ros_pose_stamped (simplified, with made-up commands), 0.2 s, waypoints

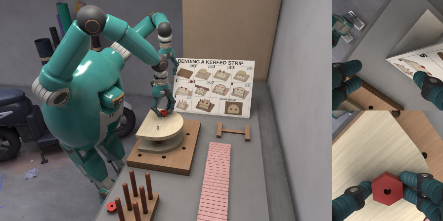R 396 32 160, 1 1 -100, 47 88 2, 32, tips 0 -26 146, 12 23 146, -12 24 147. L 299 291 226, 0 1 -100, 69 72 0, 62, tips 0 40 146, 12 -39 147, -12 -39 147. Base. Camera 815 -774 739, -38 76 -53, 91 42 -6
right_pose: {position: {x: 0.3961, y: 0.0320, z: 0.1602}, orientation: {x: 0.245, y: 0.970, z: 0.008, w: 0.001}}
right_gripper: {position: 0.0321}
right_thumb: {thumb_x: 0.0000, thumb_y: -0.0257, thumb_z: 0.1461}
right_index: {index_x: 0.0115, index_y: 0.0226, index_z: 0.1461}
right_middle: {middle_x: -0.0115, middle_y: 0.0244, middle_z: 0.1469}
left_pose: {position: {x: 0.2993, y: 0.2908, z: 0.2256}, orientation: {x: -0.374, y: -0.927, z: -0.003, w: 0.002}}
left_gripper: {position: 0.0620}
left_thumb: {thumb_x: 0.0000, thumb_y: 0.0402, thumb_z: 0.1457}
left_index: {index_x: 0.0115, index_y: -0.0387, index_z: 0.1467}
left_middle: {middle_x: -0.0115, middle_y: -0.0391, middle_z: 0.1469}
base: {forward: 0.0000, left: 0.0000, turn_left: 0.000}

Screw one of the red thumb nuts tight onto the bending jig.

right_pose: {position: {x: 0.3975, y: 0.0333, z: 0.1610}, orientation: {x: 0.069, y: 0.998, z: 0.008, w: 0.003}}
right_gripper: {position: 0.0432}
right_thumb: {thumb_x: 0.0000, thumb_y: -0.0315, thumb_z: 0.1452}
right_index: {index_x: 0.0115, index_y: 0.0280, index_z: 0.1460}
right_middle: {middle_x: -0.0115, middle_y: 0.0298, middle_z: 0.1469}
left_pose: {position: {x: 0.2993, y: 0.2908, z: 0.2254}, orientation: {x: -0.374, y: -0.927, z: -0.003, w: 0.002}}
left_gripper: {position: 0.0613}
left_thumb: {thumb_x: 0.0000, thumb_y: 0.0399, thumb_z: 0.1457}
left_index: {index_x: 0.0115, index_y: -0.0391, index_z: 0.1467}
left_middle: {middle_x: -0.0115, middle_y: -0.0388, middle_z: 0.1469}
base: {forward: -0.0001, left: -0.0001, turn_left: 0.000}
